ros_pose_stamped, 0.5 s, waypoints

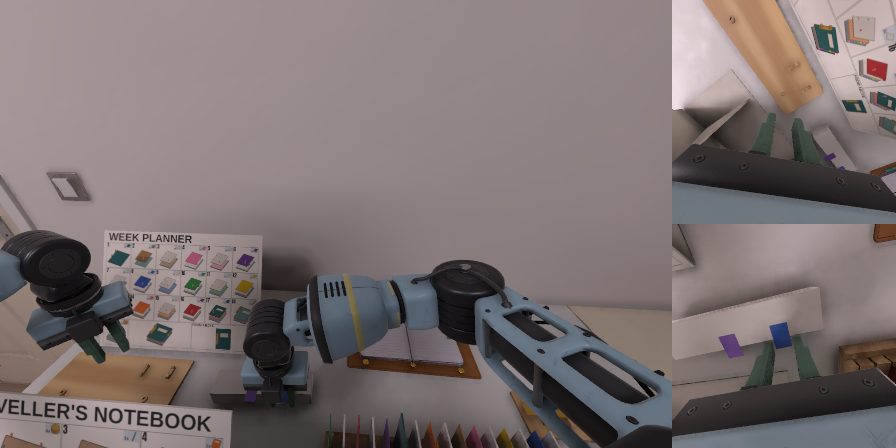R 452 -6 50, -1 0 -100, -31 -95 0, 27. L 567 277 174, 0 0 -100, 37 -93 0, 24. Base. Camera 171 -28 597, 83 -27 -49, -31 -95 0
right_pose: {position: {x: 0.4521, y: -0.0060, z: 0.0496}, orientation: {x: -0.987, y: 0.158, z: 0.003, w: 0.001}}
right_gripper: {position: 0.0274}
left_pose: {position: {x: 0.5667, y: 0.2766, z: 0.1744}, orientation: {x: -0.982, y: -0.187, z: 0.000, w: 0.002}}
left_gripper: {position: 0.0240}
base: {forward: 0.0000, left: 0.0000, turn_left: 0.000}

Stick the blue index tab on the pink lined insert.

right_pose: {position: {x: 0.4518, y: -0.0058, z: 0.0490}, orientation: {x: -0.988, y: 0.154, z: 0.003, w: 0.001}}
right_gripper: {position: 0.0194}
base: {forward: 0.0000, left: -0.0002, turn_left: -0.001}
